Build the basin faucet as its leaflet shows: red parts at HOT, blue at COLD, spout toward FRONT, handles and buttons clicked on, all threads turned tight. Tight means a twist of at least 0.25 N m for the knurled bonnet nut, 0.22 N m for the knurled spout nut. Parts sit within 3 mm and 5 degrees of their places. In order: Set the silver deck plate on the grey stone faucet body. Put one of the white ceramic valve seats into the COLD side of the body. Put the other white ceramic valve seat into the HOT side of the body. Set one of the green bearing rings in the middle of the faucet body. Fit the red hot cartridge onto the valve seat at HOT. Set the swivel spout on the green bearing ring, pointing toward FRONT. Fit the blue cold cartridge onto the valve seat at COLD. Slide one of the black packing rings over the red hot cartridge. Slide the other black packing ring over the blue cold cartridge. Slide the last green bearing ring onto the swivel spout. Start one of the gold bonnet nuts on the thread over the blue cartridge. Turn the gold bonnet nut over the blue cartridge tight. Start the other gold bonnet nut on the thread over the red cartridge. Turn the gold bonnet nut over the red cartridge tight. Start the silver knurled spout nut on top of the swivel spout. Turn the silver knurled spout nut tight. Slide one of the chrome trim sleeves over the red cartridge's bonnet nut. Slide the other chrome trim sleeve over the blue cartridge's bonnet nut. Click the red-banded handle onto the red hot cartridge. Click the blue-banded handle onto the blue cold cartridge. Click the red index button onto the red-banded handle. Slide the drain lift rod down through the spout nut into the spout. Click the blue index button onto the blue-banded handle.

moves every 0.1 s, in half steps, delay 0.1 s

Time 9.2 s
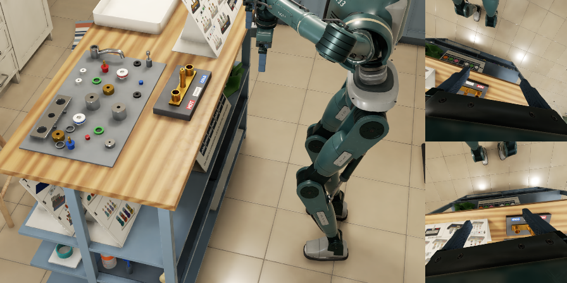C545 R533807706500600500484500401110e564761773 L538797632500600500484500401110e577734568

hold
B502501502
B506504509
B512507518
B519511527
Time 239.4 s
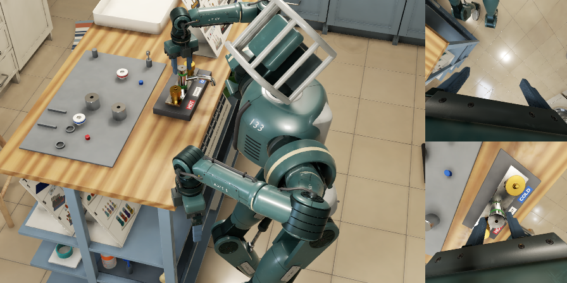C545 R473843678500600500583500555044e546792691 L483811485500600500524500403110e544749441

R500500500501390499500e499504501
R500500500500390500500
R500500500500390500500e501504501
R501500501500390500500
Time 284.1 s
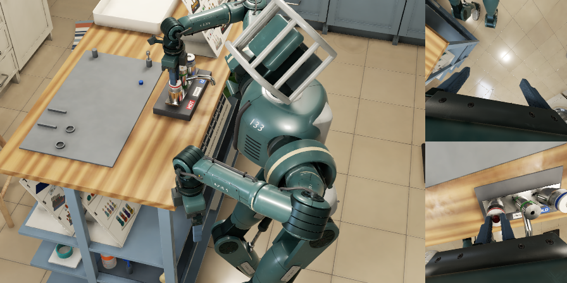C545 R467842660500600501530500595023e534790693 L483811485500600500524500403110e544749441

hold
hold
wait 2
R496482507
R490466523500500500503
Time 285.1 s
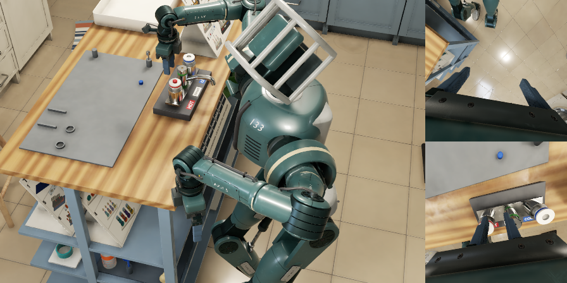C545 R461838674500600500531500595033e533790693 L483811485500600500524500403110e544749441

R453516598500500500500e469502501
R454516599
R455518598
R454516596
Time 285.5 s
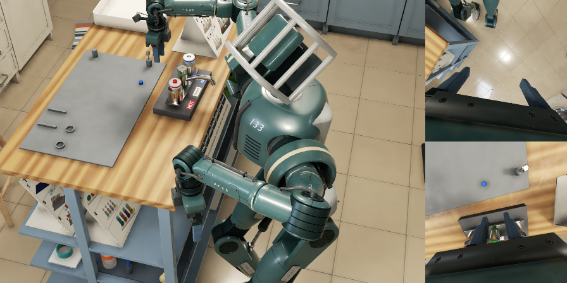C545 R451841695500600500531500595033e526791693 L483811485500600500524500403110e544749441

R454516596
R455518592
R467520571
R478520548
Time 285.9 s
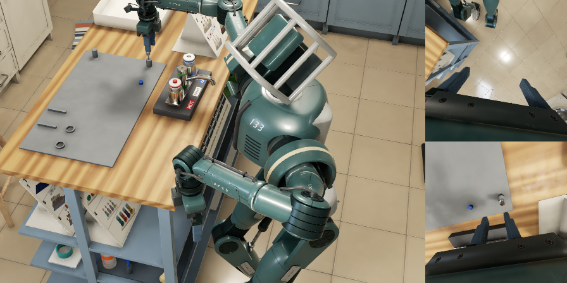C545 R442844715500600500531500595033e514791692 L483811485500600500524500403110e544749441

R488514524
hold
hold
hold
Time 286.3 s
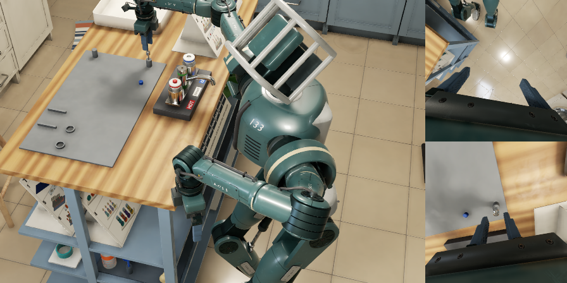C545 R440847719500600500531500595033e509791691 L483811485500600500524500403110e544749441

R500518500
R499536501
R499540501
R500534500500500500477
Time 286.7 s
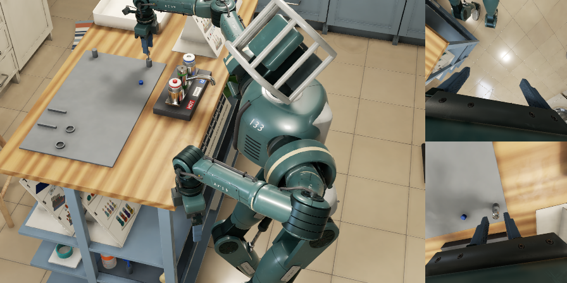C545 R440852720500600501531499595033e509792691 L483811485500600500524500403110e544749441

R499520499
R499510499
hold
hold
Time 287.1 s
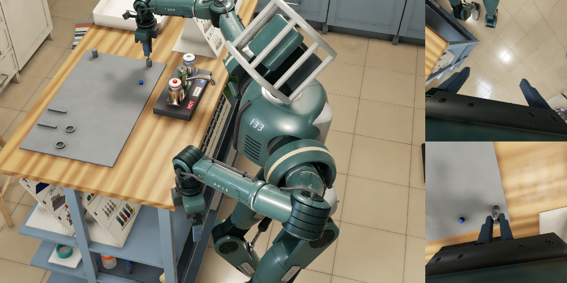C545 R440855719500600501531499595015e508792691 L483811485500600500524500403110e544749441

hold
R501502501500500500494
R501502501500500500504
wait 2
R500490500
R500476500
R500466500
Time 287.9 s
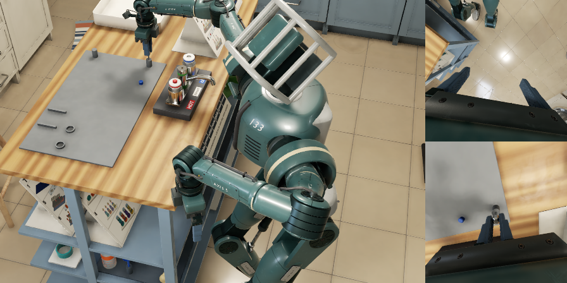C545 R440854720500600501531499595015e508792691 L483811485500600500524500403110e544749441

R500464500
R500464500
R503462497
R514456483
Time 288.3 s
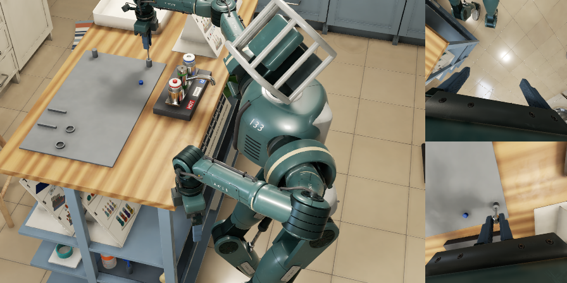C545 R440846719500600501531499595015e509791691 L483811485500600500524500403110e544749441

R530450465
R546452445e558500511
R557458430e568504509
R562462424e571502506
